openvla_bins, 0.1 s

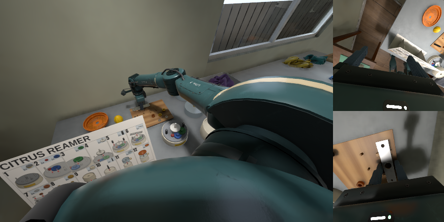R -179 -32 778, -2 68 74, -43 -67 60, 34. L -552 40 141, 0 67 74, 74 -50 45, 110. Base. Head -42 48. Camera 1383, 0 -67 -74

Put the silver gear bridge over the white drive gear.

128 128 128 128 128 128 0 128 128 128 128 128 128 255 128 128 128 128 128
